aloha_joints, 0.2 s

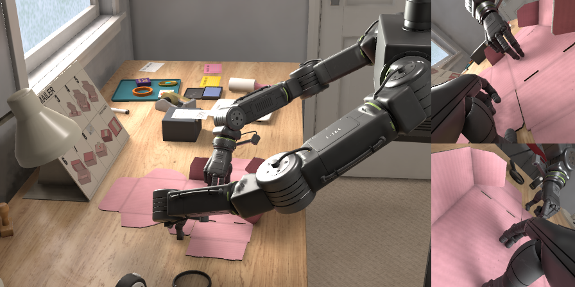R joints 50 28 -71 82 78 -52 -38, 500 -23 764, 1 1 -100, 17 99 1, 61, tips 12 1 105, 20 76 106, 6 75 105, -8 34 56, -18 33 50. L joints 57 33 -79 53 130 -55 -91, 569 147 756, 4 -25 -97, -13 96 -25, 28, tips 13 -11 91, 13 -66 92, 6 -37 62, -8 -34 56, -18 -33 50. Torso joints 701. Base. Camera 227 1391 1590, 18 -89 -43, -98 -19 -2
[1.002, 0.573, -1.376, 0.919, 2.266, -0.952, -1.591, 0.35, 0.013, -0.011, 0.091, 0.013, -0.066, 0.092, 0.006, -0.037, 0.062, -0.008, -0.034, 0.056, -0.018, -0.033, 0.050, 0.881, 0.489, -1.245, 1.440, 1.369, -0.910, -0.671, 0.76, 0.012, 0.001, 0.105, 0.020, 0.076, 0.106, 0.006, 0.075, 0.105, -0.008, 0.034, 0.056, -0.018, 0.033, 0.050, 0.701, 0.000, 0.000, 0.000]

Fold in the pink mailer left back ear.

[1.011, 0.575, -1.377, 0.939, 2.263, -0.948, -1.570, 0.16, 0.013, -0.015, 0.090, 0.013, -0.066, 0.092, 0.006, -0.037, 0.062, -0.008, -0.034, 0.056, -0.018, -0.033, 0.049, 0.871, 0.478, -1.253, 1.409, 1.366, -0.902, -0.684, 0.78, 0.014, 0.004, 0.105, 0.020, 0.077, 0.105, 0.004, 0.081, 0.107, -0.008, 0.034, 0.056, -0.018, 0.033, 0.050, 0.700, 0.000, 0.000, 0.000]
